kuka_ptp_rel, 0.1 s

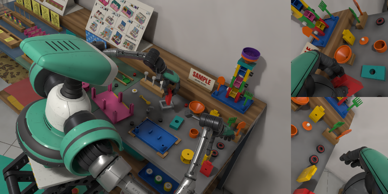R joints 59 59 -25 111 60 -87 9, 555 -300 178, 5 -16 -99, 94 34 -1, 96, tips 15 -12 123, 21 106 124, 4 106 125, -13 107 122, -28 104 102. L joints 87 35 -63 108 56 -85 43, 554 44 172, 2 1 -100, -93 36 -1, 9, tips 16 -36 124, 24 -60 125, 6 -59 125, -10 -42 56, -22 -42 51. Torso joints 174. Base. Camera -131 -755 1079, 42 61 -67, 87 -49 10

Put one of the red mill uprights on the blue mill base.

L: PTP_REL {A1 -1.40, A2 0.68, A3 0.48, A4 2.52, A5 2.61, A6 2.02, A7 -4.88}
L: GRIP(0.0)
